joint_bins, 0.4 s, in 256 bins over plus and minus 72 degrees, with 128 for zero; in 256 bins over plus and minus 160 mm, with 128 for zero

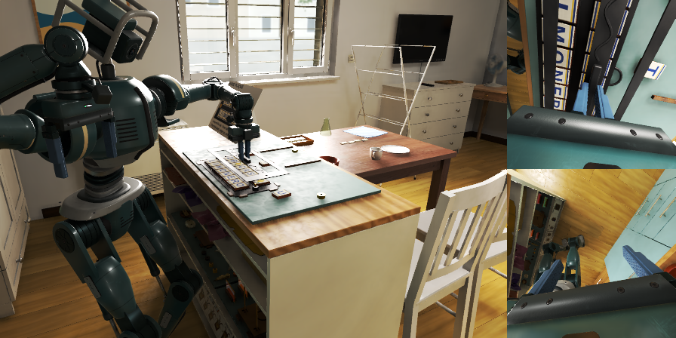R joints 158 78 -122 118 -61 114 -138, 301 -361 297, 0 0 -100, 0 -100 0, 110. L joints 63 89 -66 133 -92 89 3, 306 349 82, 1 1 -100, 65 76 1, 14. Torso joints 406. Base. Camera 844 -829 522, -37 86 -36, 92 39 0

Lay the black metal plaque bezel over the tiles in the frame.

128 128 128 128 128 128 128 255 123 131 125 139 123 122 137 17 128 128 128 128
